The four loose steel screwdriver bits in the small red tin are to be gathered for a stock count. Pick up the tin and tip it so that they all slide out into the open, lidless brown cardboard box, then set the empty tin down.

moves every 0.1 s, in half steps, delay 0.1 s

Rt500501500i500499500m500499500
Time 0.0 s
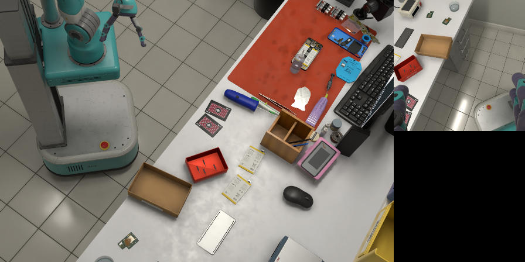C563 R474803478496573432402511517106t500437622i510562623m490562623e417785537

R510508493501498502500t500509500i500491500m500491500
R525522480504496503500t500512500i500488500m500488500
R544538463505492504500t500511500i500489500m500489500
R558552451506488506500t500509499i500490499m500490499
R564560446508486507500t500507499i500490499m500490499
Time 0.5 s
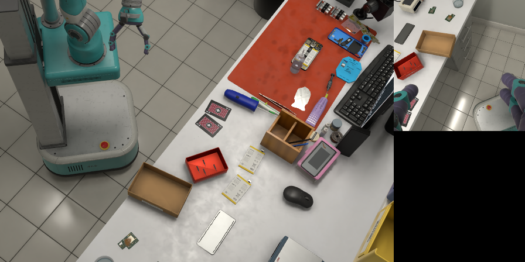C563 R482811471497575434401507512086t500449623i510549624m490549624e425783535

R565564443508486507500t500506500i500489500m500489500
R566564440507486505500t500506500i500488500m500488500
R564566441506484503500t500506500i500488500m500488500
R562566442506484503500t500507500i500488500m500488500
R562568442506484503500t500508500i500488500m500488500
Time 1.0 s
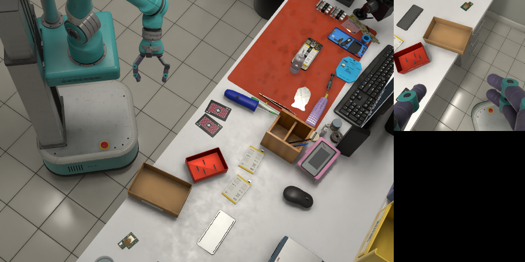C563 R498828456501580440400501500060t500459622i510533623m490533623e442784526

R562570442506484503500t500509500i500490500m500490500
R562570442505484502500t500509500i500495500m500495500
R560570443504484500500t500509500i500496500m500496500
R558570442504482500500t500505500i500499500m500499500
R558572442504482500500t500507499i500492499m500492499
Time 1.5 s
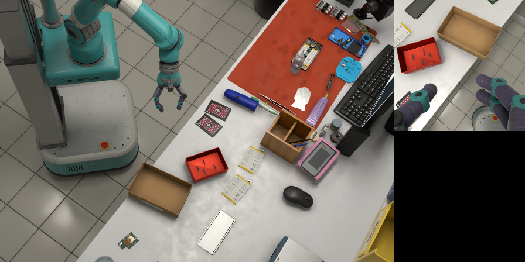C563 R514846441507583445401499486039t500470622i510524623m490524623e458791512

R559572444503484501500t500504500i500499500m500499500
R558574447503484501500t500505500
R557576445502482499500t500507499i500497499m500497499
R554576444502482499500t500514496i500490497m500490497
R555576446501482497500t500501500i500501500m500501500
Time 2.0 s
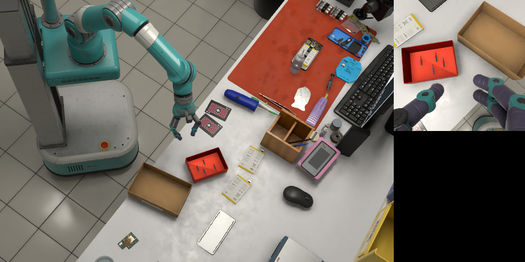C563 R529866427514585449404499471025t500480621i510519622m490519622e472805498

R548570454499484498500
R538556464499488498500
R525536478499492498500
R510516490
hold
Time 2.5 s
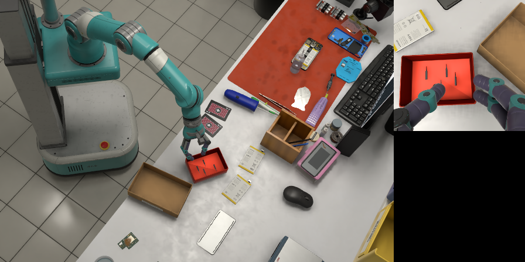C563 R537878419519585451407500463030t500477622i510522623m490522623e479817490

hold
R499500498
R489510492497502499500
R480526483
R477552478496502497500
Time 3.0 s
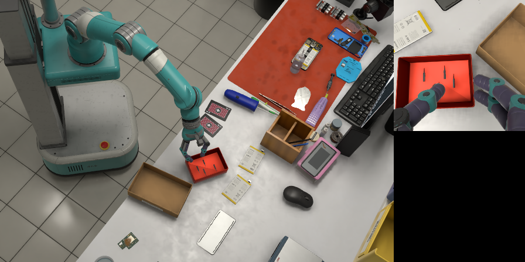C563 R535881417519584450407500464031t500477622i510522623m490522623e478817490

R484574479495502498500
R493572486496500497500t500504499i500497499m500497499
R498558492t500503500i500497500m500497500
R498542496499498498500t500504500i500496500m500496500
R500528500t500504501i500496501m500496501
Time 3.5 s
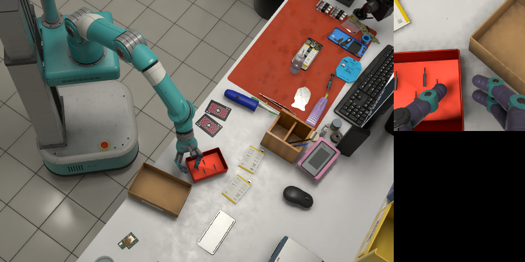C563 R533897414521583448407500463025t500480622i510520623m490520623e479822486

R500514500i500496500m500496500
Rt500507498i500495499m500495499
Rt500501500i500498500m500498500
Rt500507498i500495499m500495499
Rt500501501i500498501m500498501
Rt500503501i500496501m500496501
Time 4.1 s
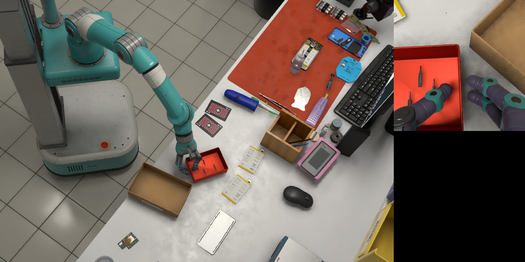C563 R533898414521582448407500463013t500487621i510514623m490514623e479823485

Rt500503501i500496501m500496501
Rt500504500i500495500m500495500
Rt500505500i500494500m500494500
Rt500505500i500494500m500494500
Rt500505500i500494500m500494500
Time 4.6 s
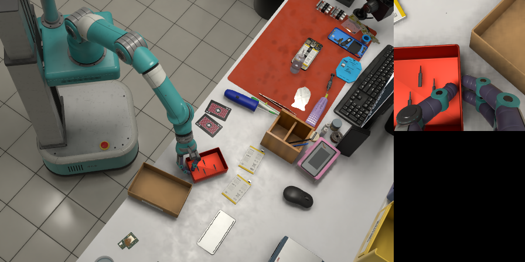C563 R533898414521582448407500463002t500492622i510508624m490508624e479823485

Rt500504498i500496498m500496498
Rt500514492i500489494m500489494
Rt500523485i500482489m500482489
Rt500525482i500480488m500480488
Rm500480489
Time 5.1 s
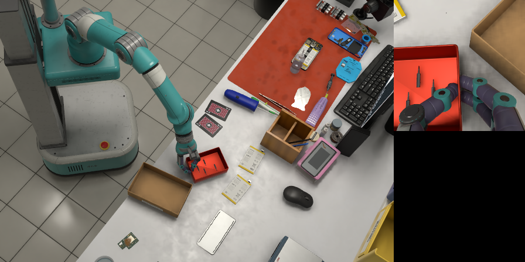C563 R533898414521583448407500463000t500494621i510505623m490505623e479823485

R500496500t500524484
R500476500
R498450496499498503500
R485424488496490509500
R471408475493482517500
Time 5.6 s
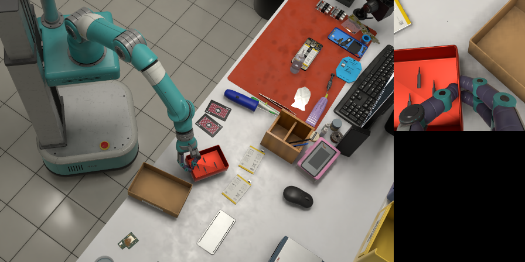C563 R532889413520582447408497461000t500494621i510505622m490506623e477819487

R460408467492476523500
R458420463488474524500
R459436465487474527500
R460448467488476529500
R462458466488476529500
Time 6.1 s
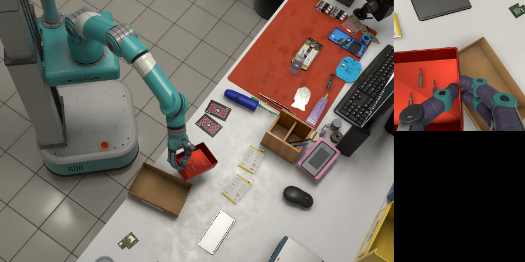C563 R521870404514581443423473443000t500494621i510505622m490506623e471814486

R462464463488476529500
R463468465488476529500
R464470467488476529500
R464472467486476530500
R466474466487476532500i500481490m500479488
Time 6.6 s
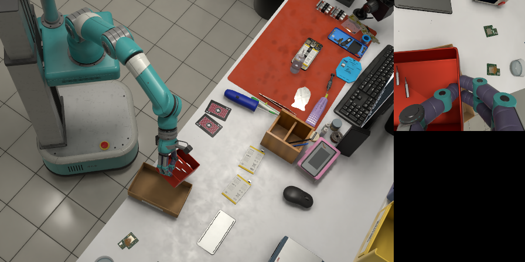C563 R511861395506577436447448433000t500494621i510505622m490506623e469814483

R469478467489476531500
R469480467489476531500
R469482467489478531500
R471486468489478531500
R474492468490478532500
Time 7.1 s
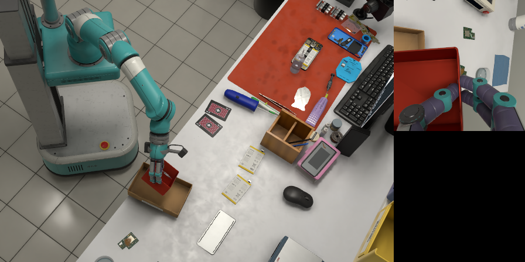C563 R502856385499570429483430431000t500494621i510505623m490506623e467817480

R477496469490478532500
R481498469490480532500
R485500472489480531500
R491500480492482527500
R494502485495486521500
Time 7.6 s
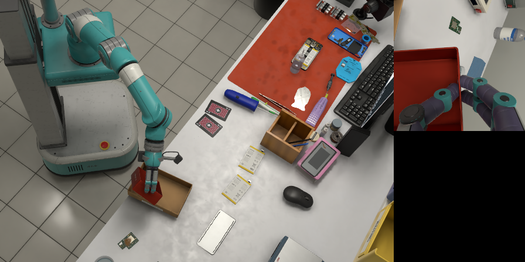C563 R498856378494564423512424436000t500494621i510505623m490506623e467820477

R498500492497492511500
R499500498497498504500
hold
hold
R505500497498496508500
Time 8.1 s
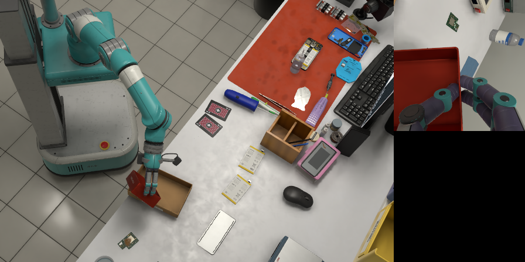C563 R498856377493562422518424438000t500494621i510505623m490506623e467821477

R510502497493494517500
R518504500491490525500
R523506501488488529500
R529508503486488533500
R533512507487488534500
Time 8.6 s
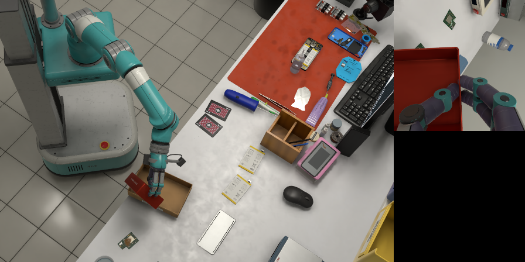C563 R503857377488553416540425447000t500494621i510506623m490505623e471825478

R535514511487490534500
R536516513486490533500
R538516516484492533500
R536514517484492533500
R534512518481494533500
